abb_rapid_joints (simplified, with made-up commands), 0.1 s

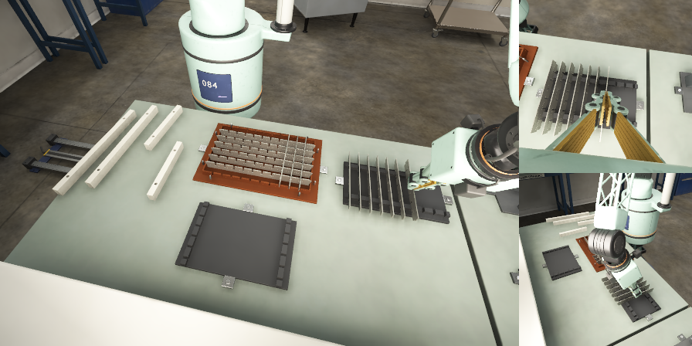R joints -48 53 92 23 54 32, 453 635 57, -42 0 -91, 1 100 0, 1. Torso joints 198. Camera 909 310 581, -60 -10 -79, -20 98 3
MoveAbsJ [-48.3,52.7,92.4,23.0,54.3,32.2], v10, fine, tool0;
g_MoveTo 1.0;
Set_torso [198.2];

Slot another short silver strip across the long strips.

MoveAbsJ [-47.7,50.1,94.1,22.4,55.3,32.4], v200, fine, tool0;
g_MoveTo 0.0;
